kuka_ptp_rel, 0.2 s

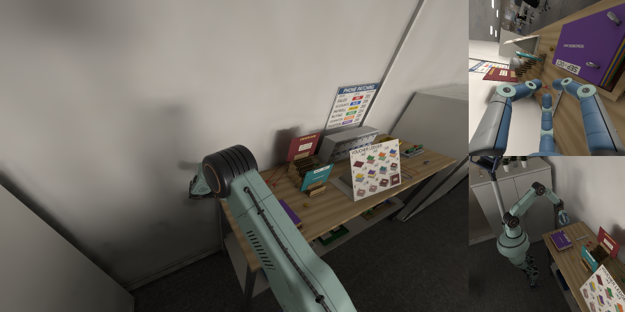R joints -13 50 90 -60 86 -21, 493 -102 155, -17 -92 -36, 24 31 -92, 21, tips 0 -18 147, 16 10 146, -16 9 147. Torso joints 318. Base. Camera 49 174 738, 75 -33 -57, -40 -91 0

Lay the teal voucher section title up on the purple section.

PTP_REL {A1 2.64, A2 -3.12, A3 3.27, A4 -1.74, A5 -4.27, A6 6.75}
